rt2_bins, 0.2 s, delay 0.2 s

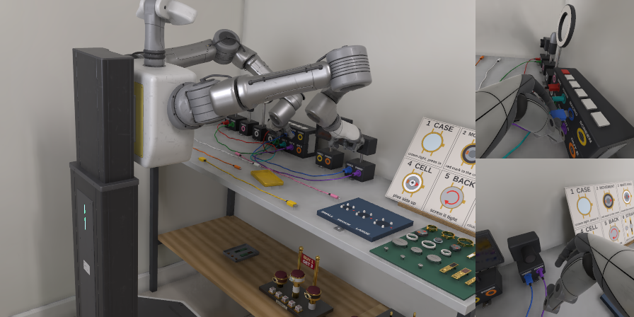R 646 -280 146, 40 42 -81, 72 -70 0, 22, tips 15 24 122, 17 77 124, 7 47 80, -11 44 71. L 719 76 86, 70 1 -72, 2 -100 0, 4, tips 17 -37 122, 19 -67 124, 7 -48 68, -11 -46 60. Base. Camera -718 -1358 655, 60 73 -32, 78 -62 6

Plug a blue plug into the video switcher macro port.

0 128 128 128 128 128 128 201 128 128 128 128 128 128 128 128 128 128 128 128 131 129 127 128 128 128 255 128 128 128 128 128 128 128 128 128 128 128 128 128 128 128
